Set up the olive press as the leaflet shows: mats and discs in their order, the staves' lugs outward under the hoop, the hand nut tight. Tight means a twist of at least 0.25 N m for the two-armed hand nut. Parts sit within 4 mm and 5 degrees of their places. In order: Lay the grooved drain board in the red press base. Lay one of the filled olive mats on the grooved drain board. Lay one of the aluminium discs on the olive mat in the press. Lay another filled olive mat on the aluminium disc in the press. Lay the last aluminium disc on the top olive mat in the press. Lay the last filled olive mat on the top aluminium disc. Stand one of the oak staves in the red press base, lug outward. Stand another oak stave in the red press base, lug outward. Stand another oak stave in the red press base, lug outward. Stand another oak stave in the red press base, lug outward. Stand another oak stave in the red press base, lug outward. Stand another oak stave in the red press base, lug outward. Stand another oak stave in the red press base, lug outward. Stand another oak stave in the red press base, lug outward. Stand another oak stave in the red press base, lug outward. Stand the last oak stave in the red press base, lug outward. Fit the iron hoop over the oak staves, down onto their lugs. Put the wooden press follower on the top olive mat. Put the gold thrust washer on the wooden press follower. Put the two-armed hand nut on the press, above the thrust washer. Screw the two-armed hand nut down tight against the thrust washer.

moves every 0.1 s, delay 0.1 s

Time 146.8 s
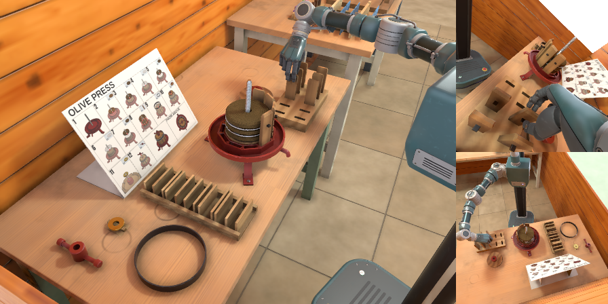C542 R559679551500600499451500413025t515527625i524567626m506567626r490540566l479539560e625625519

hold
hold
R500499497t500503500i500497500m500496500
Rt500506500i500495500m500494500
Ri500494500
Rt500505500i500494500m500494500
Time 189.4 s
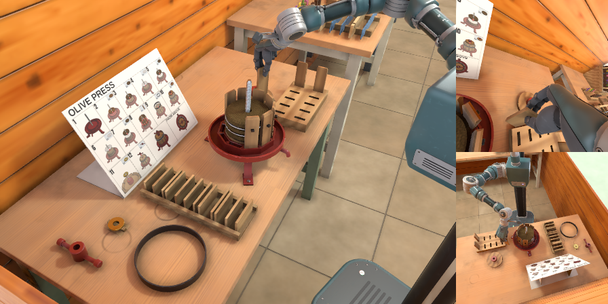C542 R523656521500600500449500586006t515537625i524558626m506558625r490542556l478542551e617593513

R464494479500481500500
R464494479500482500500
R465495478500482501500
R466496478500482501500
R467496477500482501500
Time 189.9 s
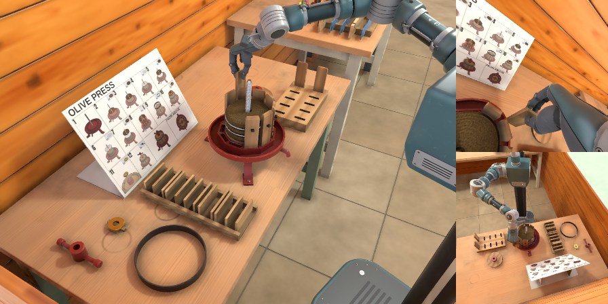C542 R503654509500600500421501561006t515537625i524558626m506558625r490542556l478542551e606596507

R468497475500482501500e477510485
R471498473500482501500e478508484
R476499470500482500500
R481500468500482500500
R487502468500483501500
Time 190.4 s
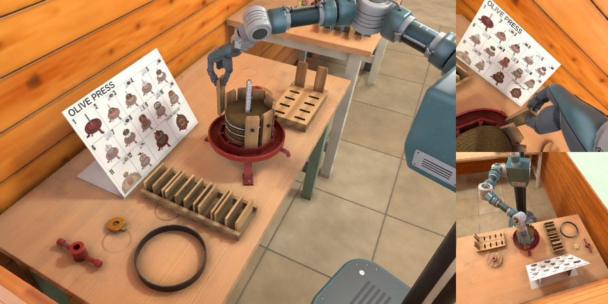C542 R490653497501600500406501535006t515537625i524558626m506558625r490542556l478542551e595600499

R492503470500486501500
R497502477500490501500
R500502484500493500500
R501501492
hold
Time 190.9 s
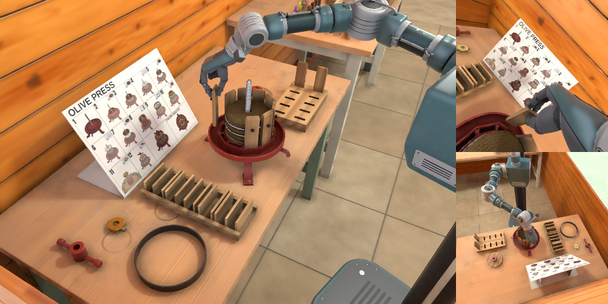C542 R487655487500600500402500519006t515537625i524558626m506558625r490542556l478542551e593603498

hold
hold
R504499498
R508500497
R513501496499501500500e509496508
R515503496e510496509
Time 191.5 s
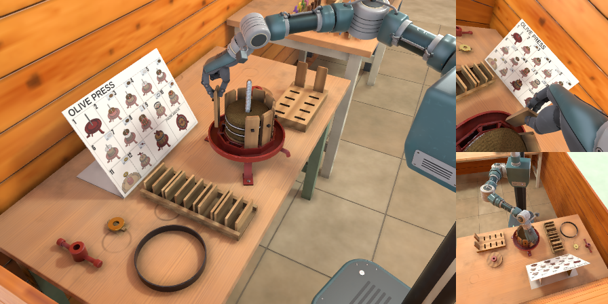C542 R490655486500600499402500520006t515537625i524558626m506558625r490542556l478542551e595602500

R513505497499501500500
R508507497
R503508498
R500509498
R500507498
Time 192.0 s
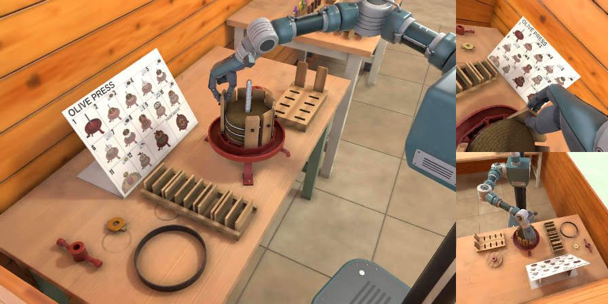C542 R494659485500600498402500520006t515537625i524558626m506558625r490542556l478542551e598602502

R500505498
hold
hold
hold
R501503499
R501506499
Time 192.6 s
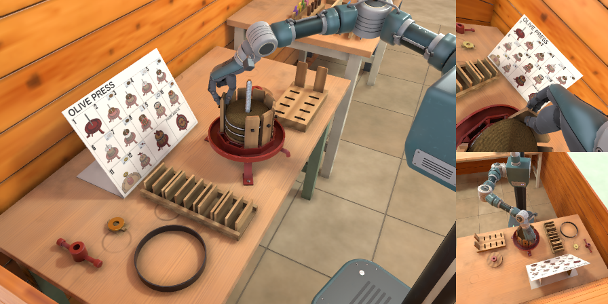C542 R494660485500600498402500520006t515537625i524558626m506558625r490542556l478542551e598603502

R500507499
R500506499t502512496i499494498m500495498r500501500
R500504498t500504499i500498499m500498499
Rt500499500i500501500m500501500r500499500
Rt500499500i500501500r500499500
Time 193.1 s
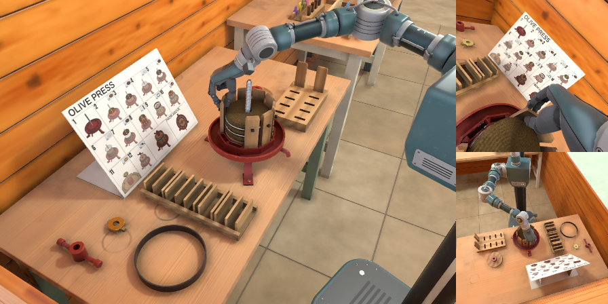C542 R494663485500600498402500520007t515536625i524558626m506558625r490543556l478542551e597605502

Rt500498500i500502500m500502500
Rt500498500i500503500m500503500
Rt500494500i500505500m500506500r500500501l500499501
R501500499t500494500i500506500m500506500r500498503l501498503
Rt500495499i500504500m500503500r500499506l501498505
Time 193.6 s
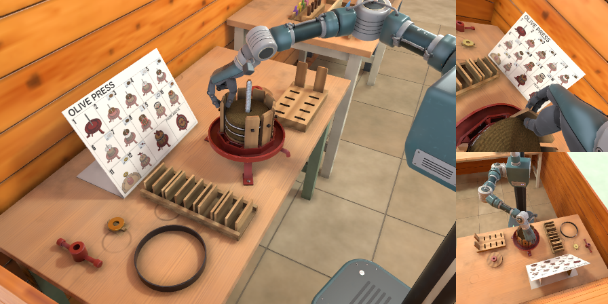C542 R494663485500600498402500520019t515530625i524564626m506565625r490541557l478541552e597605503

Rr500499504
Rr500500503
Rt501500500r500500502l500500502
R500499499r500500502
R500494499r500500502l500500502
R501488500500501500500t500498500i499502500m500502500r500500502
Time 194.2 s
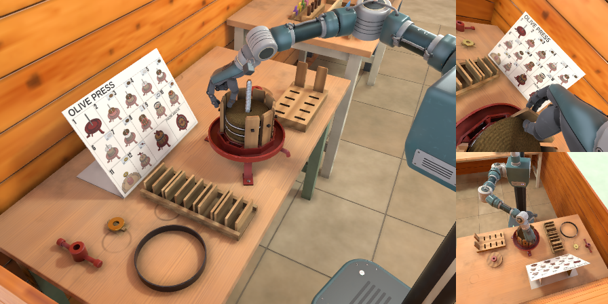C542 R494663485500600498402500520022t515528624i524566626m506565625r490540563l478539558e598605503

R502480505500503500500r500500502l500500502
R504476511500506500500r500500502e504487501
R507476520500510500500l501500501e508484503
R512482527500513500500e511486506
R518489531500516500500
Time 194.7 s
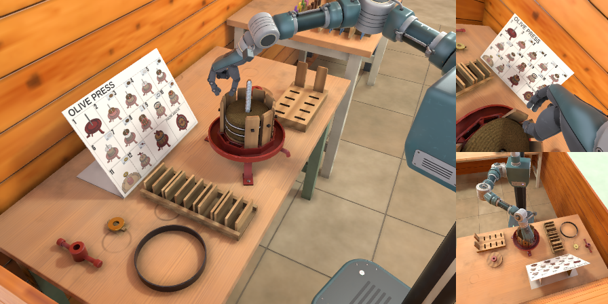C542 R497652493499600498406500533026t515526624i523567626m506567625r490540566l479539560e601598504

R523494531501517499500
R525498530501518499500
R526501528501518499500
R528504527500518499500e518495510
R528504527500518500500e518494509
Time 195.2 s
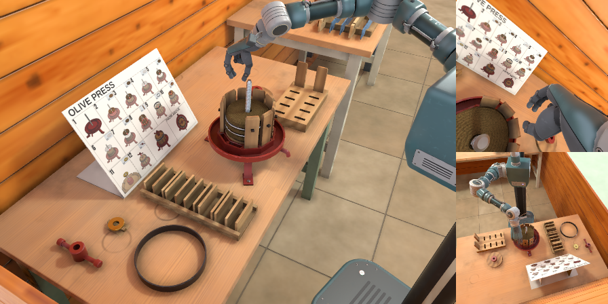C542 R510652509500600498421501562026t515526624i523567626m506567625r490540566l479539560e611594510

R527504528501518500500e517495508
R527505528501518499500
R526507527501518499500
R526507527500518499500
R525507528500518499500
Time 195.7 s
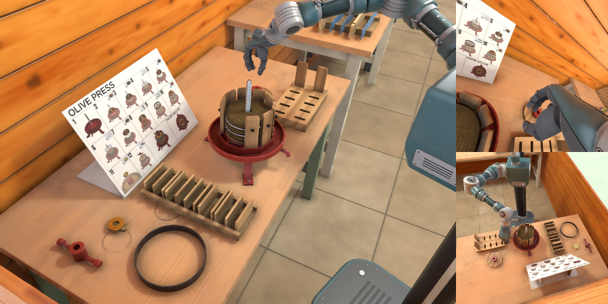C542 R523654523500600499443501582026t515526624i523567626m506567625r490540566l479539560e620593514

R525507528501518500500e511501505
R526508528501518500500e510499504
R526507527501518499500
R527507527500518499500
R527507527500518500500
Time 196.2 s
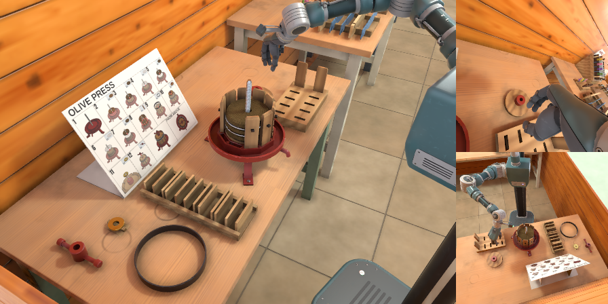C542 R537659538500600499472501596026t515526624i523567626m506567625r490540566l479539560e627594517

R527507528501518500500
R527507528501518499500
R527507527500518499500e507504503
R527506527500518500500e507501502
R527504527501518500500e506505503
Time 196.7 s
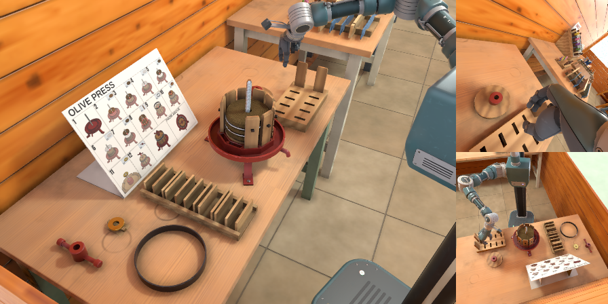C542 R551663553500600499505501600026t515526624i523567626m506567625r490540566l479539560e632596519

R527505527501518499500e504507503
R526507528500518499500e503507502
R525508527501518500500
R523509524501516500500
R521510521501514500500
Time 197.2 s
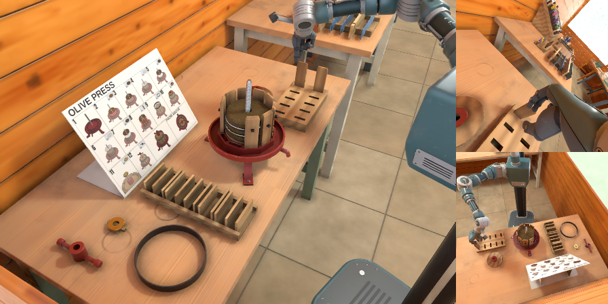C542 R565666568500600500537500593026t515526624i523567626m506567625r490540566l479539560e634600520

R515508515500510500500
R510505509500507500500
R505502503
hold
hold
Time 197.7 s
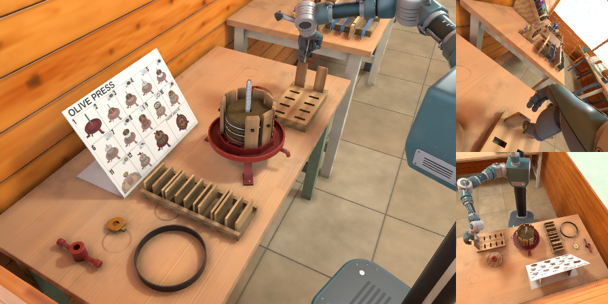C542 R571670574499600500549501587026t515526624i523567626m506567625r490540566l479539560e635602521

hold
R500501499
R500504499
R501509499
R501514499
R501517499
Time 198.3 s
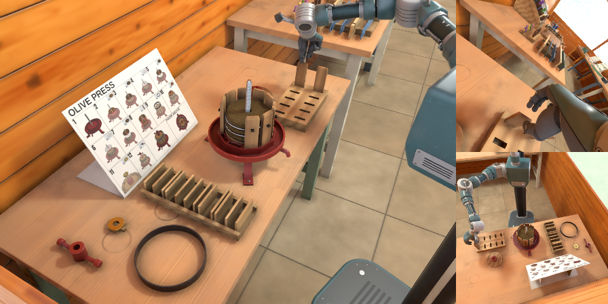C542 R571673574500600500549500587026t515526624i523567626m506567625r490540566l479539560e634604521

R500517498e494508500
R500513498
R500508498
R500503498
hold
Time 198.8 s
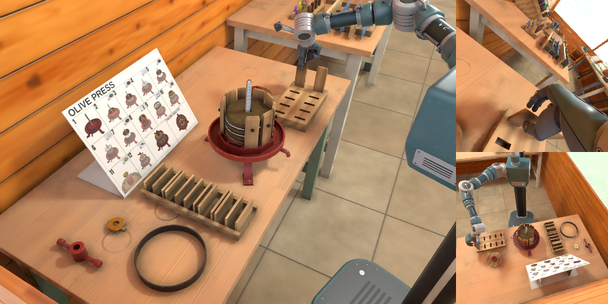C542 R571680574500600500549500587026t515526624i523567626m506567625r490540566l479539560e633607521

hold
Rt500505500i500494500m500495500
hold
Rt500505500i500494500m500495500
Rt500504500i500494500m500495500
Rt500504500i500494500m500495500
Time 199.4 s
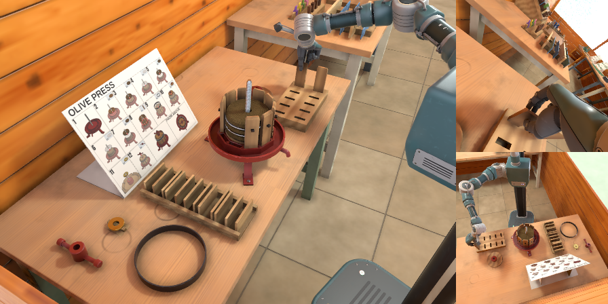C542 R571680574500600500549500587016t515531624i523561626m506562625r490540566l479539560e633607521

Rt500504500i500493500m500495500
Rt500504500i500493500m500494500
Rt500499500i500498499m500495500
Rt500502499i500496498m500499499
Rt501509497i499495498m500498498r500500499l500500499
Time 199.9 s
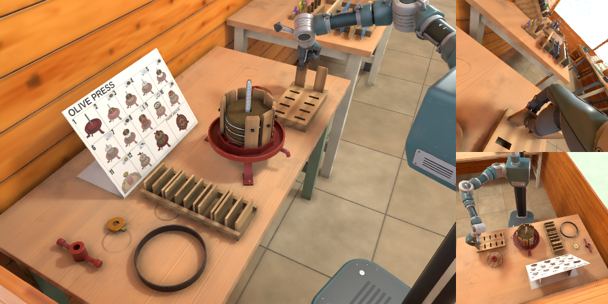C542 R571680574500600500549500587009t515531625i524555626m506555626r490540566l479539560e633607521

Rt501516495i499493498m500497497r500500497l500500497
Rt502518494i498492497m500494497
Rt502516495i498491497r500500497
R500496499r500500497l501501498
R500491499l501501498
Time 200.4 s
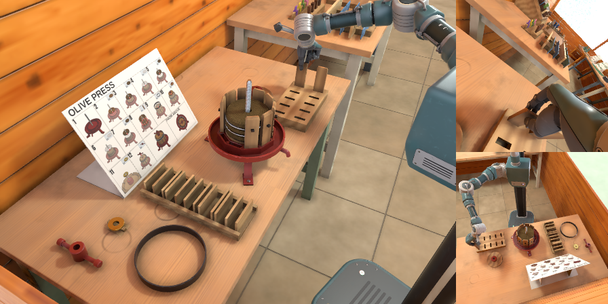C542 R571680574500600500549500587006t515534624i524555626m507556625r490540562l479539556e633607521

R499484497500499500500r500500497l501501498
R496478493500497500500r500500497l500500498
R490476489500493500500
R485479484500489499500r500501497l500500498
R480484480500486500500e496490498
